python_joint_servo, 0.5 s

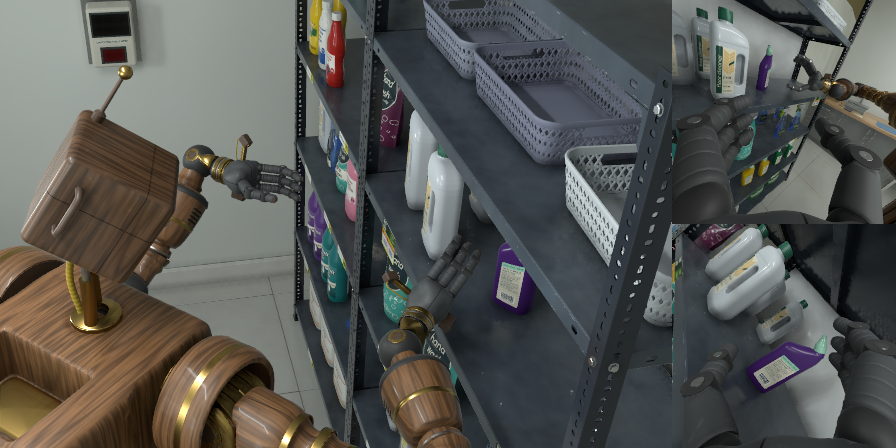R joints -4 87 135 -18 -40 129, 595 -354 141, 99 10 13, -7 -47 88, 109, tips 0 -64 145, 23 63 146, 0 63 146, -23 63 146. L joints 51 8 78 -82 92 -129, 646 65 135, -1 -100 0, -98 1 19, 73, tips 0 46 145, 23 -44 146, 0 -44 146, -23 -44 146. Torso joints 848. Camera -641 -838 1094, 72 43 -55, 53 -85 3
right.servo_j([-0.076, 1.522, 2.348, -0.314, -0.692, 2.245])
right.gripper.move(0.109)
right.move_thumb(0.000, -0.064, 0.145)
right.move_index(0.023, 0.063, 0.146)
right.move_middle(0.000, 0.063, 0.146)
right.move_ring(-0.023, 0.063, 0.146)
left.servo_j([0.892, 0.131, 1.366, -1.434, 1.606, -2.258])
left.gripper.move(0.073)
left.move_thumb(0.000, 0.046, 0.145)
left.move_index(0.023, -0.044, 0.146)
left.move_middle(0.000, -0.044, 0.146)
left.move_ring(-0.023, -0.044, 0.146)
torso.move(0.848)

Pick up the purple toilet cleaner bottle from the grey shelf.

right.servo_j([0.043, 1.117, 2.294, -0.223, -0.724, 2.247])
right.move_thumb(0.000, -0.065, 0.145)
left.servo_j([1.023, -0.101, 1.064, -1.621, 1.581, -2.565])
left.move_index(0.023, -0.044, 0.147)
left.move_middle(0.000, -0.044, 0.147)
left.move_ring(-0.023, -0.044, 0.147)
